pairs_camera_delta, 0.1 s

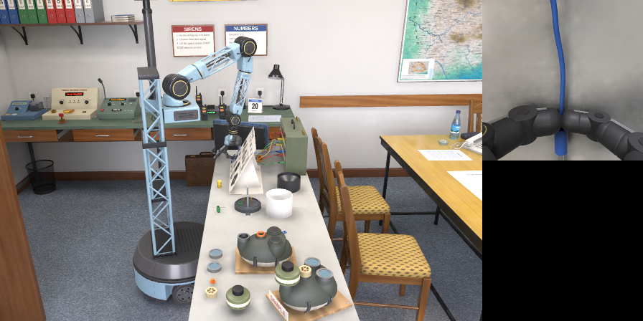R -55 -12 2832, -2 93 36, -98 -9 19, 0, tips 0 -13 157, 30 118 162, 0 8 159, -30 116 164. Camera 1024, -2 -93 -36

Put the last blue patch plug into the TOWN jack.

position x=+0 y=+0 z=+0 grip=+1 thumb thumb_x=+0 thumb_y=+13 thumb_z=-7 index index_x=+0 index_y=-8 index_z=+6 middle middle_x=+0 middle_y=-20 middle_z=-13 ring ring_x=+0 ring_y=-5 ring_z=+4
